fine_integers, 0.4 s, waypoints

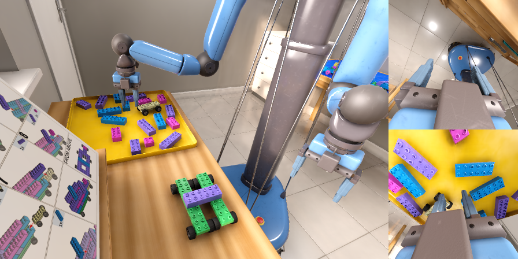R 414 -428 74, 1 1 -100, 75 -66 0, 41. L 296 261 94, 0 0 -100, 0 -100 0, 94. Base. Camera 773 262 472, -61 -55 -57, -70 71 7
41373,-42850,7442,-28596,-12864,-139,4067,29559,26113,9379,-31403,-17,-36,9400,0,0,0

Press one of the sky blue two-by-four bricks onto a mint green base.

38600,-58142,6399,-26072,-17578,-85,4067,29565,26113,9372,-31396,-17,-31,9400,9,11,2
